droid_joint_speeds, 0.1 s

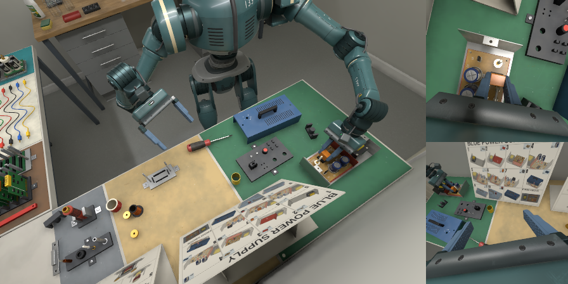R joints 16 45 19 129 -106 93 -5, 430 -294 258, 63 43 -64, 57 -82 1, 110. L joints 64 36 -65 69 -95 76 -50, 578 190 53, 9 -37 -92, -97 -22 -1, 27. Torso joints 442. Base. Camera 800 -251 747, -52 8 -85, 31 95 -9

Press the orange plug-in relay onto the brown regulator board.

[0.01, 0.00, -0.01, -0.01, 0.00, 0.00, 0.00, 0.00, -0.03, -0.02, -0.01, -0.05, -0.01, -0.04, -0.04, 1.00, -0.001, 0.000, 0.000, 0.00]
